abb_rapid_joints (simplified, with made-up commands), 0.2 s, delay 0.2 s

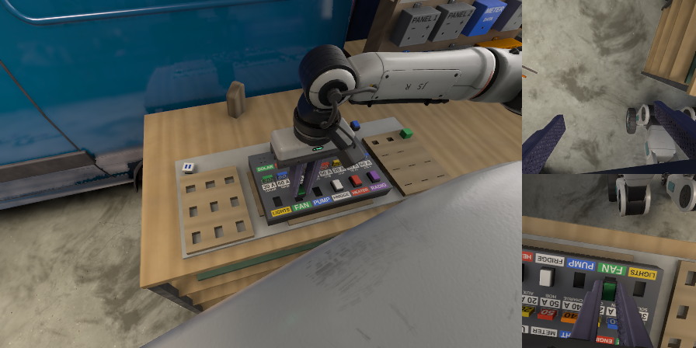R joints 75 62 -80 130 -97 92 79, 339 -238 79, -1 0 -100, 21 98 0, 19. L joints 121 79 -92 111 -73 114 -133, 349 400 276, 0 0 -100, 20 -98 0, 128. Torso joints 286. Base. Head -28 53. Camera 135 -35 505, 53 -28 -80, -47 -88 0
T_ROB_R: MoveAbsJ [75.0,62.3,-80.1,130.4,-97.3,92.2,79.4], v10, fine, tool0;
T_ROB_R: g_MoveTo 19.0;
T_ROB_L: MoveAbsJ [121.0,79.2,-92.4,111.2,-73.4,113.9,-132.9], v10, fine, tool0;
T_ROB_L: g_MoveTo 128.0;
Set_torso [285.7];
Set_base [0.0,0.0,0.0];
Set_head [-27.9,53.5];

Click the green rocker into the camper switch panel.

T_ROB_R: MoveAbsJ [74.3,62.4,-80.5,130.3,-98.1,91.4,79.2], v30, fine, tool0;
T_ROB_R: g_MoveTo 0.0;
Set_head [-28.0,53.5];
